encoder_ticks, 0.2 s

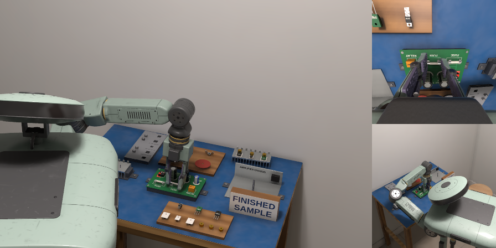R joints 1 113 73 105 63 102 -88, 457 -370 50, 2 5 -100, 40 92 5, 31. Torso joints 453. Base. Camera -1176 -224 1157, 87 -9 -48, -8 -100 4
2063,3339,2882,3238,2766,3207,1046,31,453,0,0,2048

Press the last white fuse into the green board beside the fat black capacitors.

2084,3351,2902,3225,2767,3224,1043,0,452,0,0,2048
